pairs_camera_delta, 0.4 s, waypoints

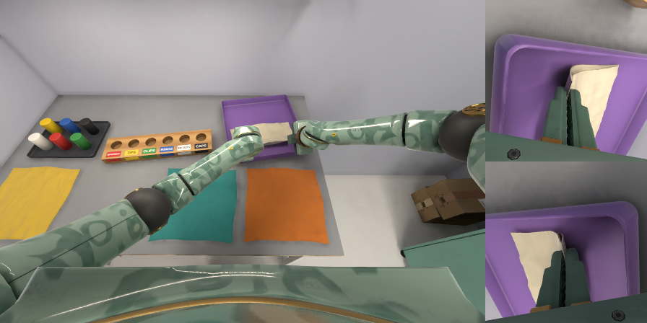R 191 -84 751, -9 -4 100, 14 99 5, 2. L -6 -61 731, -9 -4 99, -14 -99 -5, 2. Base. Head 0 57. Camera 1419, 0 -54 -84

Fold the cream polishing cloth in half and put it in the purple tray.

R: position x=+2 y=+13 z=+2 rotation rx=-0.8 ry=+0.1 rz=+0.0 grip=+1 | L: position x=+2 y=+13 z=+2 rotation rx=-0.7 ry=-0.1 rz=+0.1 | base forward=+0 left=+0 turn_left=+0.0
